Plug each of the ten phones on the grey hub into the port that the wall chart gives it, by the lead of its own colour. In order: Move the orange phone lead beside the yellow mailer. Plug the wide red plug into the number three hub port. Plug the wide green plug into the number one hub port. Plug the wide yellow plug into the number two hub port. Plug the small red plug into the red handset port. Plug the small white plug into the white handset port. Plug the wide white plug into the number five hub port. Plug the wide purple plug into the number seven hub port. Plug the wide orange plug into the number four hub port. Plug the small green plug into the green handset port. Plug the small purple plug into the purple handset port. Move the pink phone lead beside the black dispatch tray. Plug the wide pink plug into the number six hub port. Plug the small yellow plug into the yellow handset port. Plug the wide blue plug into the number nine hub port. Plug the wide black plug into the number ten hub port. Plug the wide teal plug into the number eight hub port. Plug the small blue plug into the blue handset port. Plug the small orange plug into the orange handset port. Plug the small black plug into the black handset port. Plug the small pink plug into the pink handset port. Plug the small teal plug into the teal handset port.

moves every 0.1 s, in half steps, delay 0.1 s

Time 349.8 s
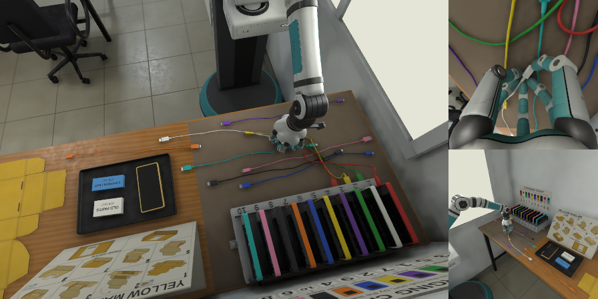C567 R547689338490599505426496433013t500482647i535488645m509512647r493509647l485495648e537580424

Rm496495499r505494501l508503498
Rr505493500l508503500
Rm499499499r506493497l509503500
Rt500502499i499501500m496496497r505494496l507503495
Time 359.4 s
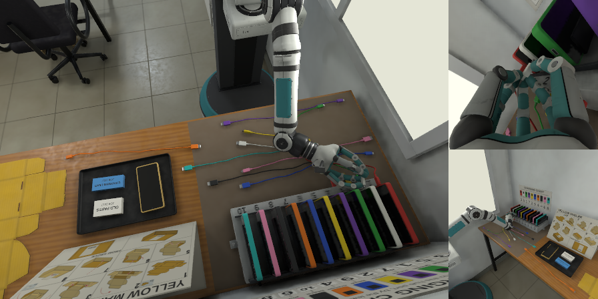C567 R602670301585491448521596518003t500486645i533489646m509506648r498503649l492495648e537607408

R499498496
R499498496
R499498496
Ri493503497m490492493
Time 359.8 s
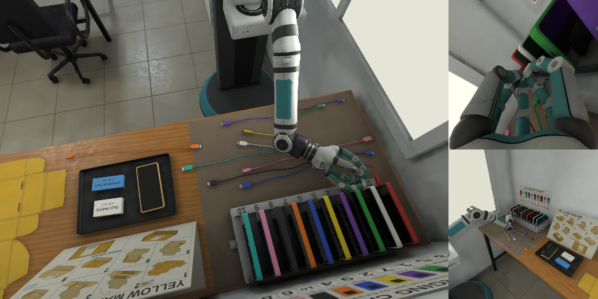C567 R602670300585491448521596518003t500486645i532489646m508506648r498503649l492495648e537607408

Rt500506497i492503497m489491492r508488492l513507491
Ri491503497m488490492r509487492l514507491
Rt500507497i491504496m488489491r510487491l515507490
hold
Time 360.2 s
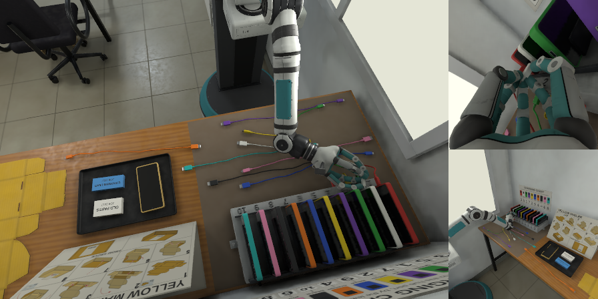C567 R602670300585491448521596518002t500487645i532489646m508506647r498502649l492495648e537608408

R500496498500506500500
R498496499500512500500
R498496499500516500500
R496496499500518500500
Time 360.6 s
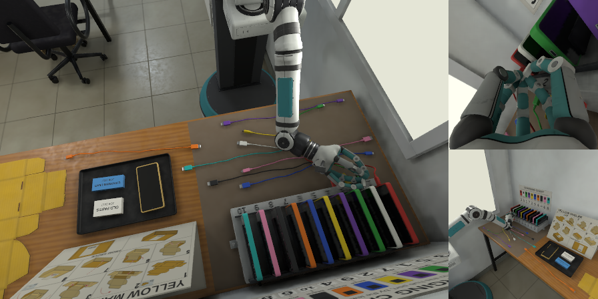C567 R602670300582491443522596517002t500486645i532490646m508506647r498502649l492495648e538606408

R494496499500518500500
R494496499500518500500
R496498499500518498500i490503496
R497498503500516500500t500504498i493502498m490493494r507491494l511506493
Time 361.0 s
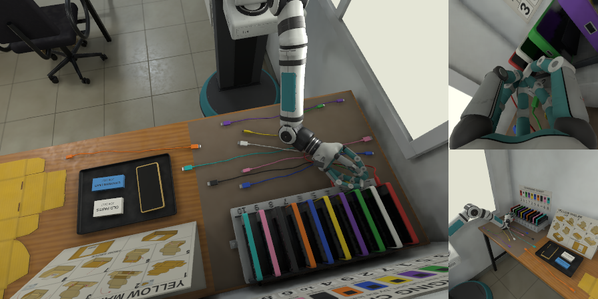C567 R601670299573491432525596513002t500486646i533489646m508505647r498502649l492495648e541602411

R497498503500516500500
R499496502500516500500
R499498502500512500500
hold
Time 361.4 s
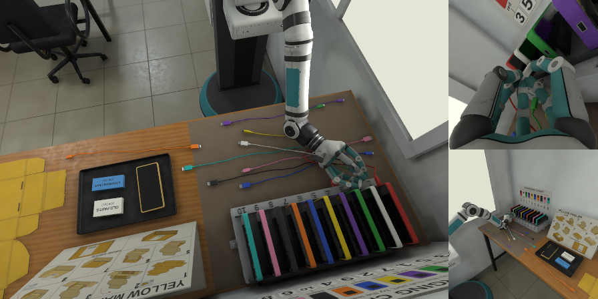C567 R601670299565491425526596510002t500486646i533489646m509506648r498503649l492494648e544599413

hold
hold
R496498509
R495496514500498500500
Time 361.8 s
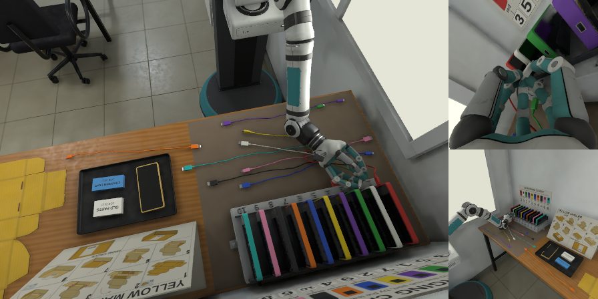C567 R600670300565491424526596510002t500486646i533489646m509505648r498502649l492494648e544599413

R497496511501488506500
R498498507503478514500
R497496503502474516500t500505497m489492493r507490494l512507493
R497494503502472516500
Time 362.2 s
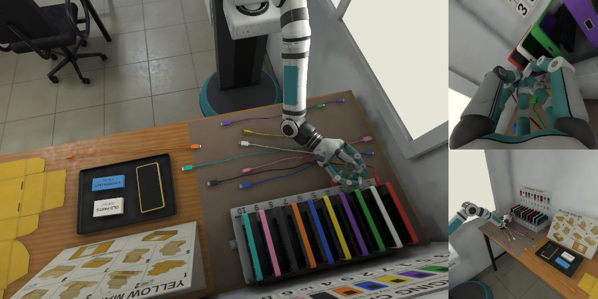C567 R601670302573496432518597514002t500486646i533489646m509505648r498502649l492494648e542598413

R499496504504472517500m490493493
R499496502504474516500t500506497i492503497m489491492r508489493l513508492
R499496502502484510500i491503496m488490492r508488492l514508491
R496500501501494504500i492503497m489491493r508489493l513507492
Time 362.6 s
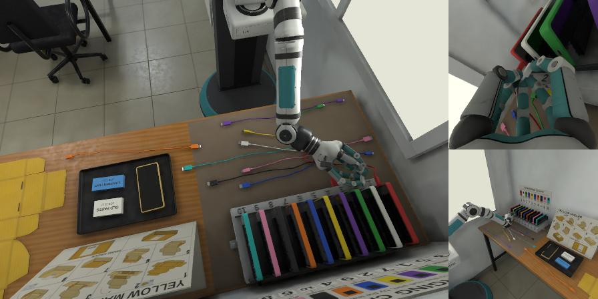C567 R601670302584507447504598518002t500486646i533489646m509505647r498502649l492494648e537598412

Rt500505498i493503498m490493494r507491494l512507493
hold
hold
R500496502502502501500r507490494
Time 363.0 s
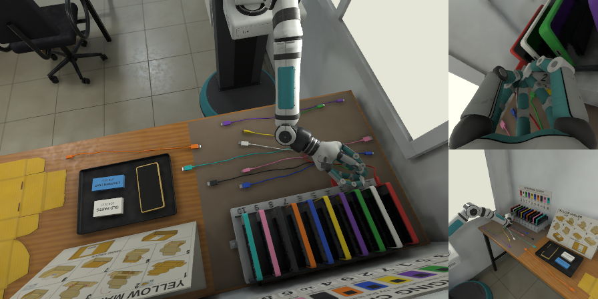C567 R601670302585508448502598519003t500486646i533489647m509506648r498503649l492495648e536599412

R500494500503506505500m489492493
R500494500504508507500i493502497l513507493
R500494498506508507500
R501496496
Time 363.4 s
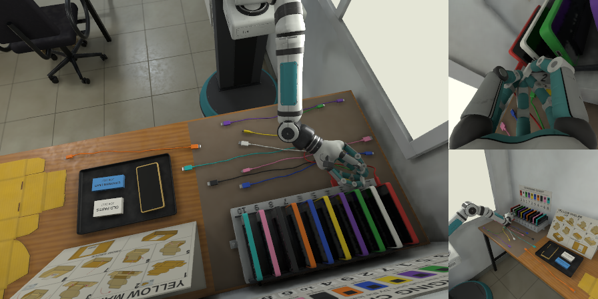C567 R601670302582513444499598522003t500486646i533489647m509506648r498503649l492495649e537595414

R501496496l513507493
R499498496
R499498496
R499496496
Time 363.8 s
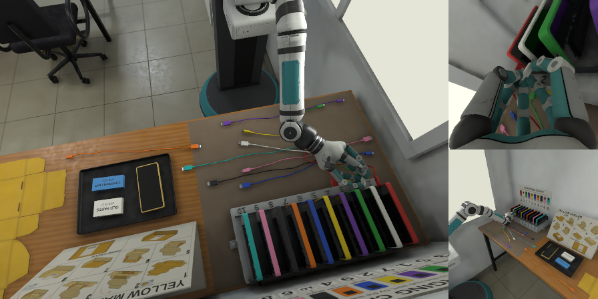C567 R602670301582514444499597523002t500486646i533489646m509506648r499503649l492494649e538596413

R499496496
Rm489491493r507489493
Rt500506497i491503497m488490492r508488492l515508491
Rt500507496i490503496m488489491r509487491l516508490
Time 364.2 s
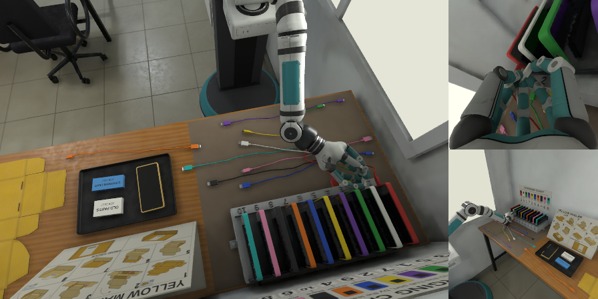C567 R602670300582514444499597523002t500486646i533489646m509506648r498503649l492494649e538596413

Rm487489490r510486491
Rl517509490
R498498499
R496500501l516509490
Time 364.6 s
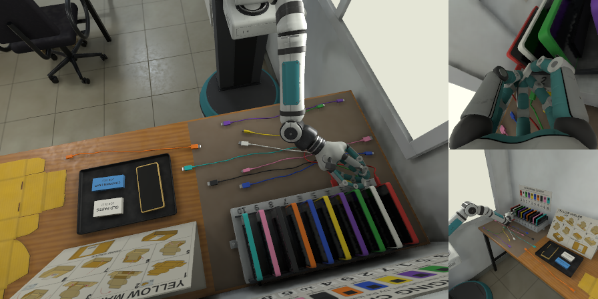C567 R602670300582514444499597523002t500487645i533489646m509505648r499502649l492494649e538596413

R498498499
R497498497
hold
hold
hold
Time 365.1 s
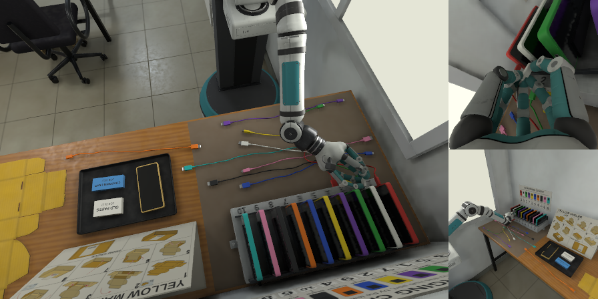C567 R602670300582514444499597522002t500487645i532489646m509505648r499502649l493494649e538596413

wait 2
R497496497500508500500
R496496499500514500500
R494496499500516500500
R494498499500518500500
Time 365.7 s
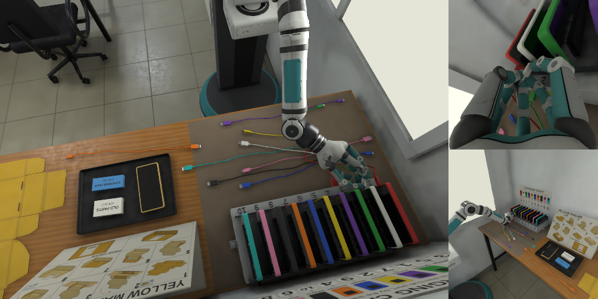C567 R602670300578514439500597522002t500487645i529490645m509505648r499502649l493494649e539595414

R495496497500518500500
R493496498500518500500
R493496498500518498500
R495498497500518498500
